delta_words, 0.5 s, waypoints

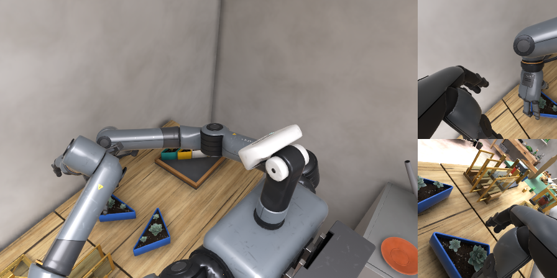R -291 1016 701, 0 100 1, -24 1 -97, 96, tips 17 -11 122, 29 105 124, 6 105 124, -13 40 66. L -307 767 588, 1 100 0, 73 -1 -68, 96, tips 17 13 122, 29 -106 123, 6 -107 125, -18 -107 121. Base. Camera 1117, 4 71 70, 100 -6 0

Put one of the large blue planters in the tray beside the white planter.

R right 1 down 44 away 2 tipaway 0t500500499i500499500m500501500r500500500 L right 0
